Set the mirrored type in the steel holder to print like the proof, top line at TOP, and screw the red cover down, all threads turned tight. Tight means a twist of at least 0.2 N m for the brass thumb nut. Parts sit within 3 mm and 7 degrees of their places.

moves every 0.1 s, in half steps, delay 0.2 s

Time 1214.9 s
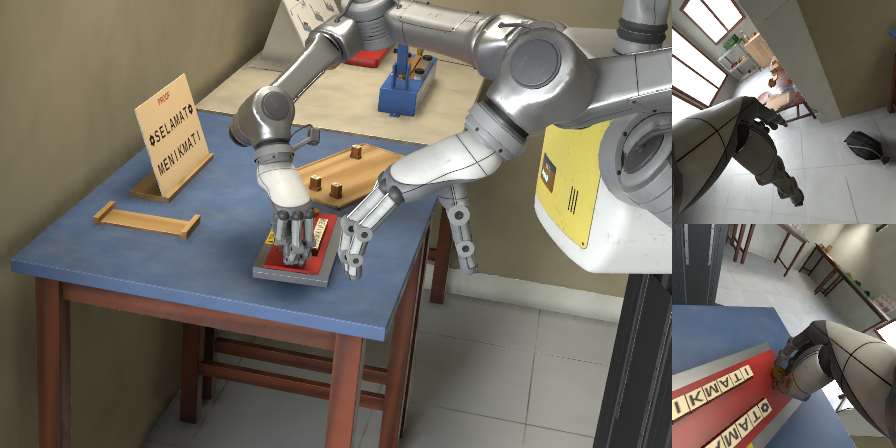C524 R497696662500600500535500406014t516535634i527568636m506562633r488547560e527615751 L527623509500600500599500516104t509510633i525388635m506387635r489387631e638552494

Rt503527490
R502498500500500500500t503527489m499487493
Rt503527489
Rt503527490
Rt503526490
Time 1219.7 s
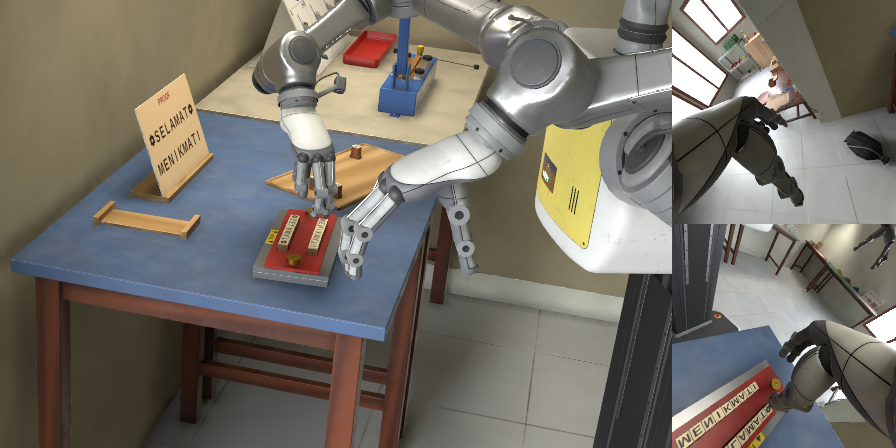C524 R505671672500600500533500406069t512509634i526594636m507594636r489543571e541599761 L527623509500600500599500516104t509510633i525388635m506387635r489387631e638552494

R524446531
R520458524
R515470517
R508482512
hold
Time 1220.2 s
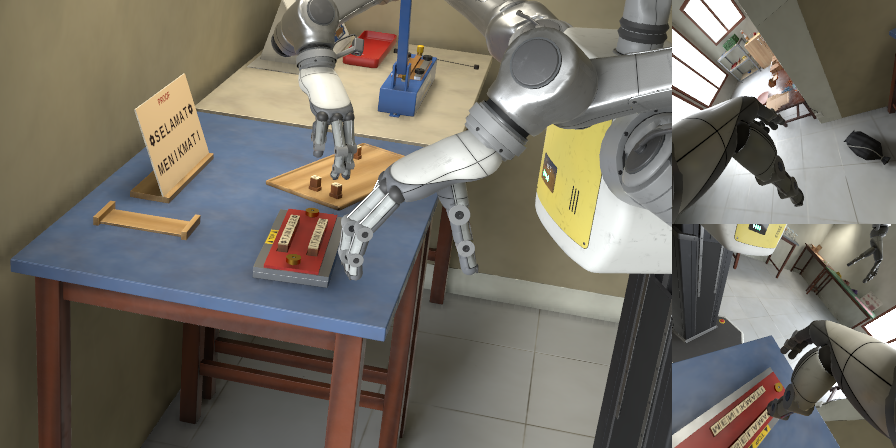C524 R510659680500600500533500406079t511503633i526599636m507598635r489543571e552592765 L527623509500600500599500516104t509510633i525388635m506387635r489387631e638552494

R502496502
hold
hold
hold
hold
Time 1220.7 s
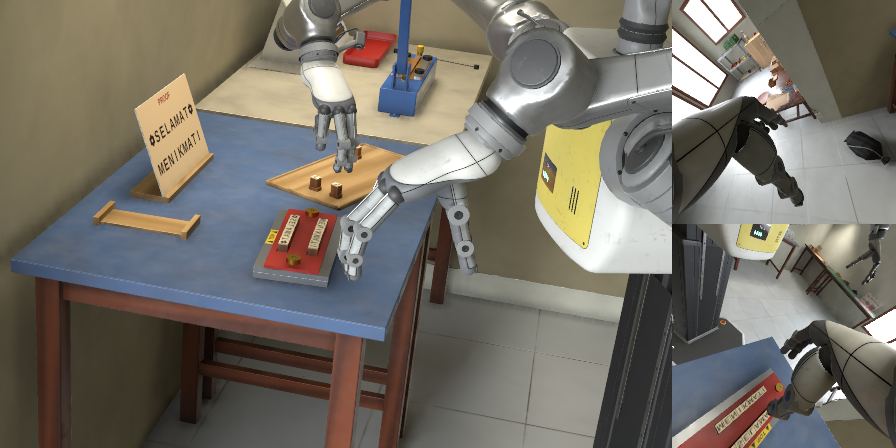C524 R510658681500600500533500406079t511503633i526599636m507598635r489543571e553592766 L527623509500600500599500516104t509510633i525388635m506387635r489387631e638552494

hold
hold
hold
hold
hold
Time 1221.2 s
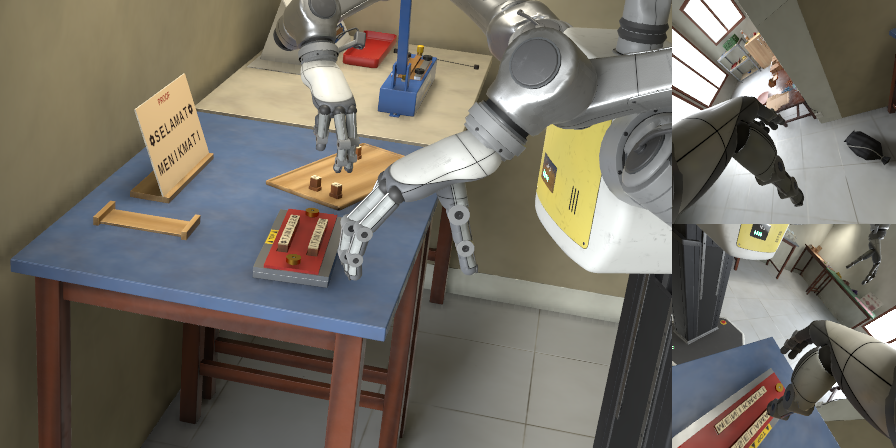C524 R510658681500600500533500406079t511503633i526599636m507598635r489543571e553592766 L527623509500600500599500516104t509510633i525388635m506387635r489387631e638552494

hold
hold
hold
hold
hold
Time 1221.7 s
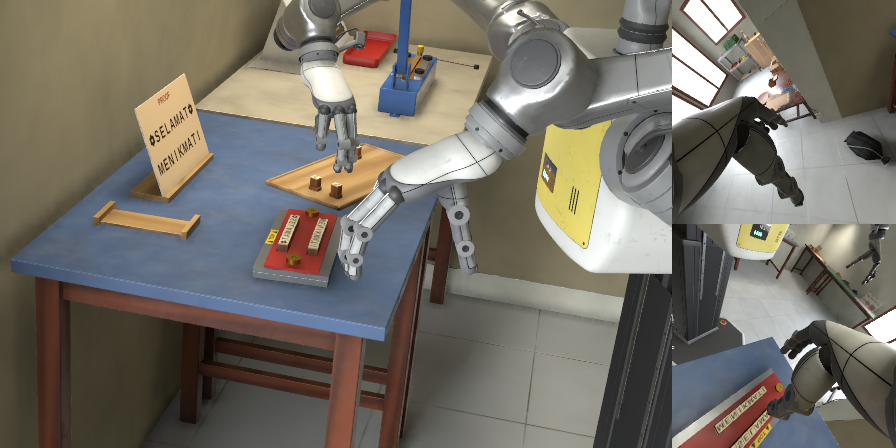C524 R510658681500600500533500406079t511503633i526599636m507598635r489543571e553592766 L527623509500600500599500516104t509510633i525388635m506387635r489387631e638552494

done
